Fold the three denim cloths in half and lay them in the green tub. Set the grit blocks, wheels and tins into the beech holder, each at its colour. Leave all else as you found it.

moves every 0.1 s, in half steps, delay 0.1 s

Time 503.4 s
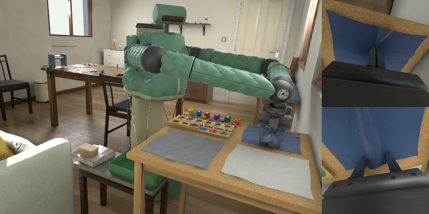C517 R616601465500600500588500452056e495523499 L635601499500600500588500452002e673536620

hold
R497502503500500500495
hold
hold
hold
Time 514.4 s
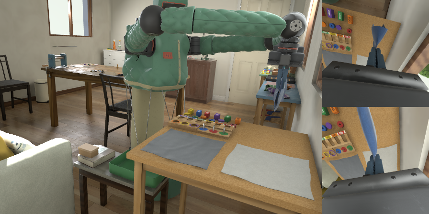C517 R615541465500600500588500452003e492484501 L634536499500600500588500452002e671495620

R500458503e523474503 L500458503e491470486
R500454503e523472503 L499456501e491468486
R497452503e523470503 L497452503e491466486
R497456503e523474503 L497454503e491468486
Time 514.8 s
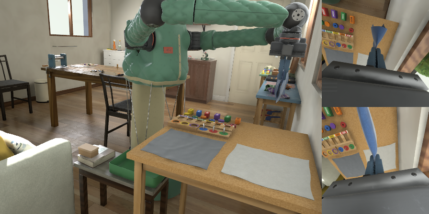C517 R615533465500600500588500452003e492475501 L634528499500600500588500452002e672487620

R497460503e523478503 L497458503e491472486
R499458501e525476503 L499460501e490472484
R499456501e525476503 L500458503e490472484
R500460503e525478503 L500460503e491474486
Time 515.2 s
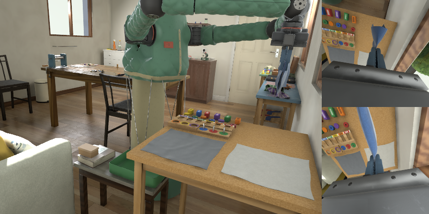C517 R615525465500600500588500452003e492467501 L634519499500600500588500452002e671478620

R500460503e524478501 L500460503e491474486
R500454503e524472501 L499454501e490468484
R497452503e523468503 L497452503e490464484
R497452503e524470504 L497452503e490464484
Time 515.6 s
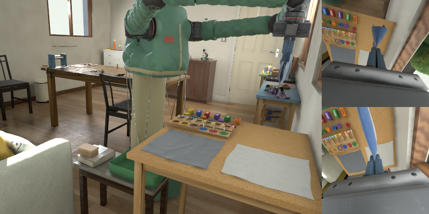C517 R615516465500600500588500452003e492459501 L634511499500600500588500452002e672471620

R497458503e525478503 L497458503e490472484
R500458503e525478503 L499456501e490472484
R499456501e525474503 L499456501e490470484
R499456501e525474503 L500458503e490468484
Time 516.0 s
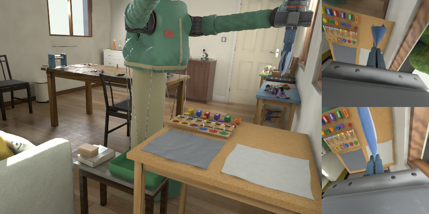C517 R615508465500600500588500452003e492450501 L634502499500600500588500452002e672462620

R497456503e525474503 L500458503e490470484
R499458504e525476503 L500458503e490470484
R500460503e525476503 L497460503e490472484
R500466503e527478501 L497466503e490472484
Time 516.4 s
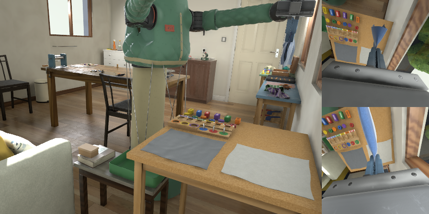C517 R615500465500600500588500452003e492442501 L634494499500600500588500452002e672453620

R499476501e525488503 L499476501e490482484
R497488503 L500486503
hold
hold
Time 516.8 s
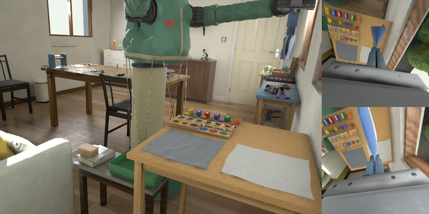C517 R615495465500600500588500452003e492436501 L634490499500600500588500452002e672448620

hold
L497494503
hold
hold
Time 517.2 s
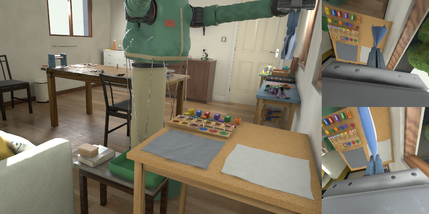C517 R615495465500600500588500452003e492436501 L634490499500600500588500452002e672448620

B495495499
B487488496
B479479494
B471471491
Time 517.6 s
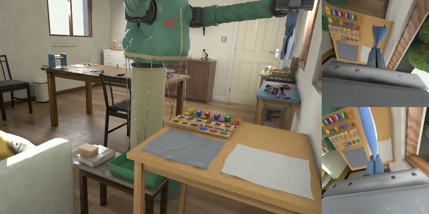C517 R613496465499600500588501452003e488436502 L632490499499600500588501452002e668448620

B463464488
B456458485
B453456484
B451454484
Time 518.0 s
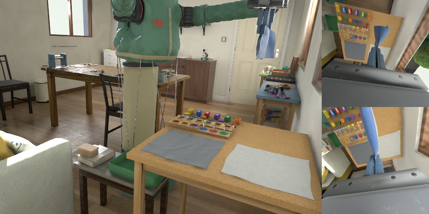C517 R584495466500600500586500449003e460436506 L604489499500600500586500449002e647447619

B452454486
B455455487
B459458487
B464463488
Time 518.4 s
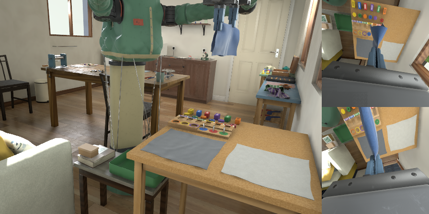C517 R548494469500600500584500445003e429436514 L570489501500600500584500446002e618448619

R499496501 B471471491
B480480493
B489489496
hold
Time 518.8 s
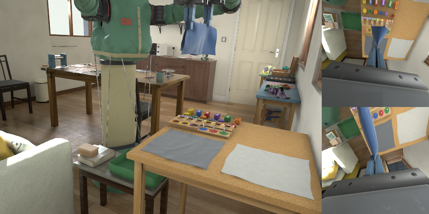C517 R525495471500600500582500443003e408436520 L547489503500600500582500443002e599448619

hold
hold
hold
hold
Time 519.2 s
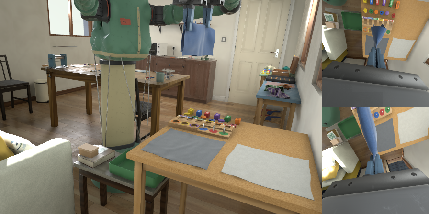C517 R526496471499600500582501443003e407437520 L548490502499600500582501443002e597448619

hold
hold
hold
hold
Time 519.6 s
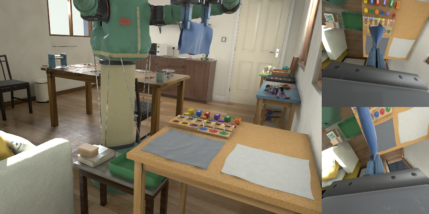C517 R524494471500600500582500443003e405436520 L546489503500600500582500443002e597448619

hold
R499496504
hold
hold
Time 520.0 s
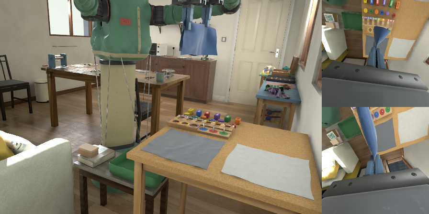C517 R525495471500600500582500443003e406436520 L547490503500600500582500443002e597448619

hold
hold
L500498503
hold
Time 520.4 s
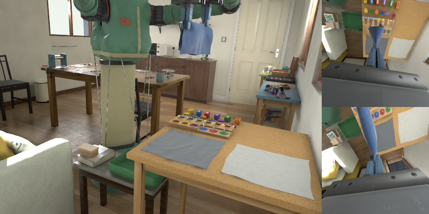C517 R524495471500600500582500443003e406436520 L546489503500600500582500443002e597448619

hold
hold
hold
hold
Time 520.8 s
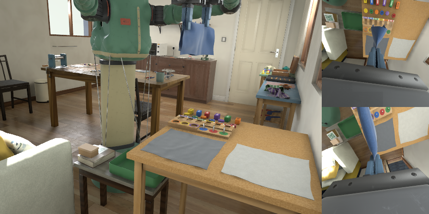C517 R524495471500600500582500443003e406436520 L547489503500600500582500443002e597448619

hold
hold
hold
hold
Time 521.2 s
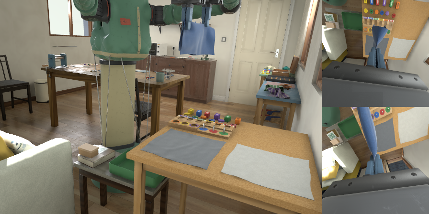C517 R524495471500600500582500443003e406436520 L547489503500600500582500443002e597448619

hold
hold
hold
R497500506500502500500 L497500506500502500500
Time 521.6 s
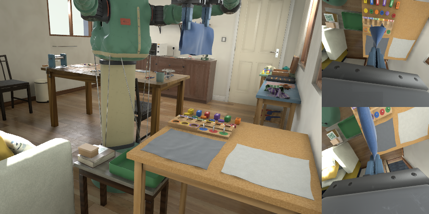C517 R524495471500600500582500443003e406436520 L547489503500600500582500443002e597448619

R493502510500504500500 L497502509500504500500
R487508518500508500500 L496508513500508500500
R482512527500512500500 L494512517500512500500
R476520535500514500500 L493520524500516500500
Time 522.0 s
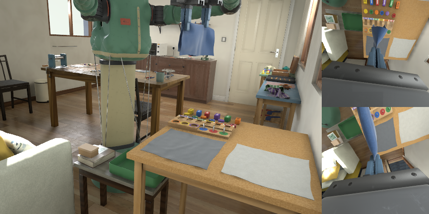C517 R523496473500600500580500441003e404436520 L546490504500600500581500441002e598448620

R473526544500518500500 L492524528500518500500
R468530550500522500500 L489532531500522500500
R465532555500524500500 L487534533500524500500
R461538560500526500500 L485538535500526500500
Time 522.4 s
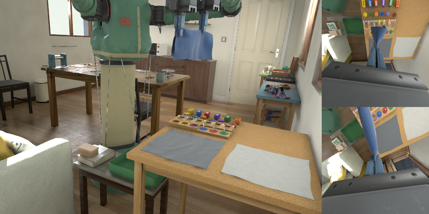C517 R518502481500600500572500431003e396437519 L545496509500600500572500431002e601452623

R458542565500528500500e470516496 L482540535500528500500e506526506
R454544570501530501500e466516497 L480546537500530500500
R455544571503532500500e466520497 L478544537501532501500
R454546572501532499500e469522497 L476546535501532501500
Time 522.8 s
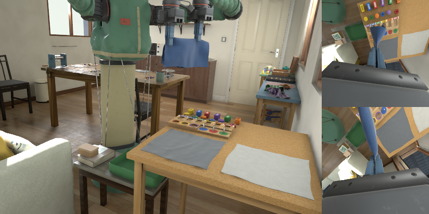C517 R509511494500600499557500418003e385439519 L541505516500600500557500418002e604456627

R454548572500532500500 L473546535500532500500
R455546574500532500500 L470546533500532500500
R452546574501532501500 L468546533500532500500
R454546572501532501500 L466546531500532500500
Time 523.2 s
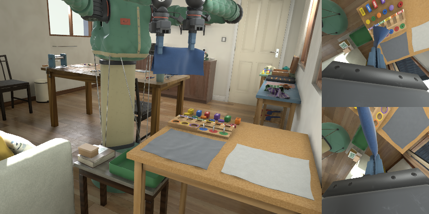C517 R500521509500600499537499407003e375441519 L536515523500600500537500407002e606462629

R454546572500532500500 L465546533500532500500
R455544571500532500500e477520500 L463544531500530500500
R454546572500532500500e479516502 L459546530500532500500
R454546575501532501500 L456548530500532500500e489528486
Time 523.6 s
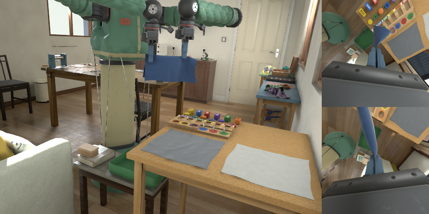C517 R490531523500600500515500401003e367445520 L529525529500600500515500401002e606467629

R452546574501532501500 L456548530500532500500e487524485
R457546572500532500500 L453544530499532501500
R454550572500532500500 L451548530501532501500
R457552570500530500500 L451552530501530501500
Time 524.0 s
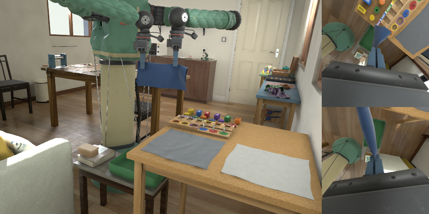C517 R481541538500600500492500400003e361447520 L519536535500600500492500400002e605471627

R458556568503530500500 L449556529500530500500
R462564564503526500500 L452562529500528500500
R464572560503526500500e496550499 L453572527503526500500
R469580554503522500500e500552497 L461580523503522500500
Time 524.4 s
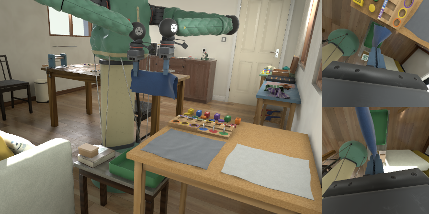C517 R472553551500600501471501404003e357456520 L509548540500600501471501404002e602478624

R475584545504518499500e501558499 L465586521501518499500e486530486
R480592537504514499500e503566500 L473592519503514497500e473548479
R483594528504512499500e506566500 L477594514506512497500e470560482
R490598521504508499500e510566501 L484600510506508497500e469564483
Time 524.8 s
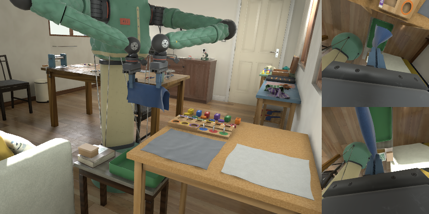C517 R466571560501600503458504409003e356467520 L502566544501600502458503409002e597486620

R494600514504506496500e513566501 L490600507504506499500e470556487
R499602510504502496500e513568504 L496600504504502499500
R500600506504502496500e516562504 L500598506503500497500
R500600503506500497500 L501600504504500496500
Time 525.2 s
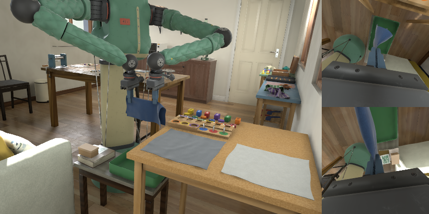C517 R465593563503600507455508411003e358480521 L499587545503600507454508411002e592498618

R500598503506500497500 L500600503506500497500
R501596504e521560507 L501596501506500497500
R501594504503500497500e524556507 L501594504
R501588504504500496500e523552508 L500586503503500497500
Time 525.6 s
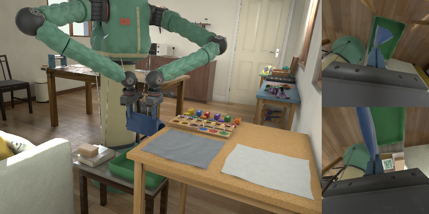C517 R465614564505599511455512412003e361493522 L499609545505599511455512412002e586509617

R501580504506500497500e521550510 L501580504503500497500
R500570503e521546510 L500570503503500497500
R500564503501500499500e520542508 L500564503503500497500
R500552503503500497500e517536508 L501550501
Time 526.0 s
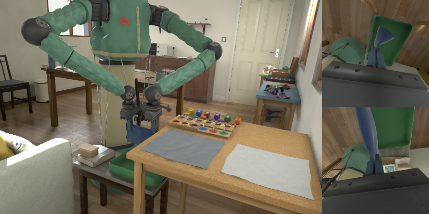C517 R465632564507599514455515412003e365503524 L499626546507599514455515412002e579518616

R501540501e517526506 L501540501503502500500
R500528503 L501526501
R500514503 L500516503500500500500
R501504501 L500504503
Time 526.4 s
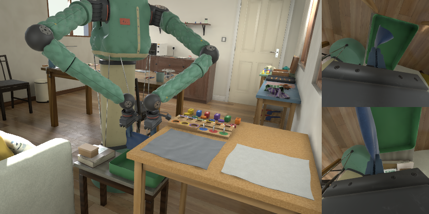C517 R465641564508598515455517412003e367508526 L499636545507598516455517413002e575523615

hold
hold
hold
hold
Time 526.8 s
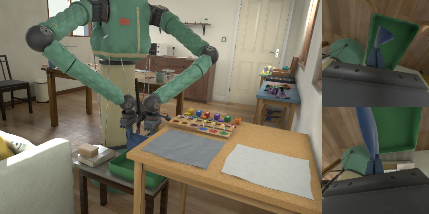C517 R465642564508599515455517412003e367509526 L499637546508599515455517412002e575523615

hold
hold
hold
R500498503 L501500501
R500502506 L501502504
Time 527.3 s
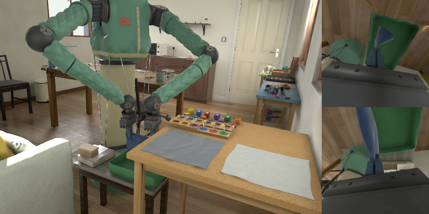C517 R465642564508599515455517412003e367509526 L499637546508599515455517412002e575523615

R501508507 L503506506
R503512508 L504510507501500499500
R506516511501500499500 L506516511
R506518511 L504520513
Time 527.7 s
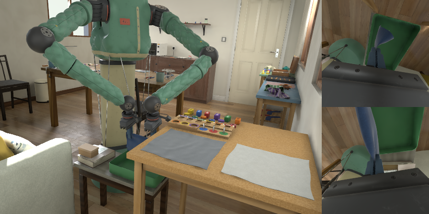C517 R465644565508599515455517412003e368510526 L500639546508598516455518412002e575524616

R507522513 L506522514
R507524513 L506522514
R507526516 L507526516
R506524514 L507526513e487514499
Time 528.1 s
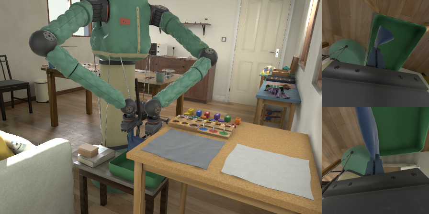C517 R467649567508598516456518412003e370514528 L501644549508598516455518412002e575527617

R506526514501500499500 L509526511501500499500
R504526513e523518506 L507524510
R504528510503500500500 L504528510
R504526504 L501528507501500499500
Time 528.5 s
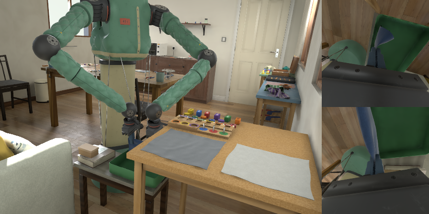C517 R468655569509598517456519412003e372519529 L502650551509598517455519413002e573529618

R500528503503502500500 L500528503
R499526499503502497500 L497524497504500499500
R494524494503500497500 L497524492504500499500
R494522489503500497500 L493522487504500499500
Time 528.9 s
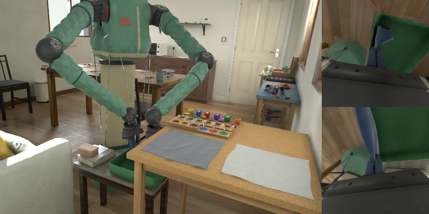C517 R468661570510598519455521413003e374522531 L502656551509598519455521413002e570533618

R491520486506500497500 L490520484504500496500
R491516483506500497500 L489516483504500496500
R489512480506500497500 L489512480506500497500
R489510480506500497500 L490510479506500497500
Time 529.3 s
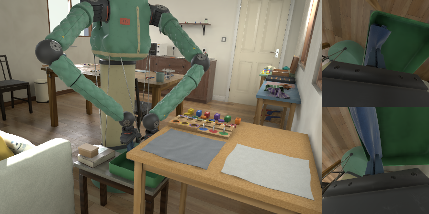C517 R466666566512597522456525414003e373524531 L500661548511597522456525414002e563536615

R489508480506500497500e500502500 L489508477506502497500
R489506480506500497500e500502500 L489506477506500497500
R487506479506500497500 L489504477506500497500
R486506477506500497500 L489506477504500496500
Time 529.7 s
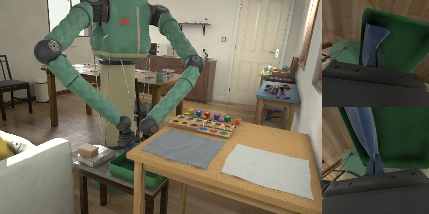C517 R464668562514596526456530415003e372523531 L498663542513595527456530415002e554538611

R487506476506500497500 L486508477504500496500
R489506477506500497500 L487506476506500497500
R490506479506500497500 L487506476506500497500
R489508477506500497500 L489508477504500496500
